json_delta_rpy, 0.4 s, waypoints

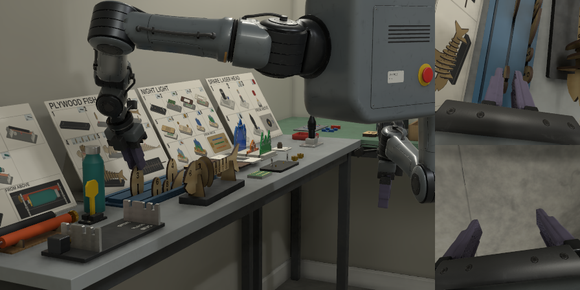R 324 -430 812, 9 -1 -100, 60 -80 6, 94. L 585 266 962, 22 -45 -87, -90 -44 0, 18. Base. Camera -1063 1220 1321, 79 -59 -16, -60 -80 -1

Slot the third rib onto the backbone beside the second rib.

{"right": {"position": {"x": -0.4, "y": -0.1, "z": 0.4}}, "left": {"position": {"x": 0.1, "y": 0.1, "z": -14.1}, "rotation": {"roll": 0.0, "pitch": -0.1, "yaw": 0.1}}, "base": {"forward": 0.0, "left": -0.1, "turn_left": 0.0}}
